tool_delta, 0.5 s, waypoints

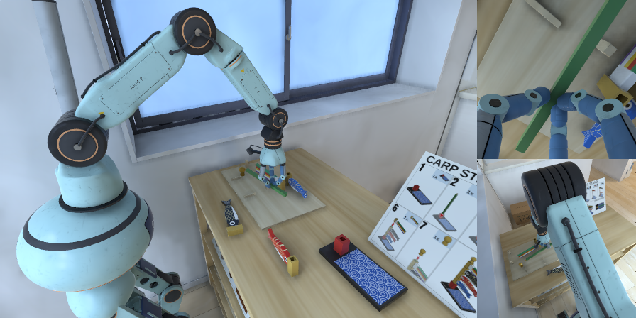R 88 523 778, -2 100 -3, 86 4 50, 5, tips 0 -16 146, 5 6 144, -5 6 144. Base. Camera 606, -3 47 88, 100 7 0

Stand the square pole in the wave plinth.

R458486473526485438515t500524485i476483478m524483477 B500500500
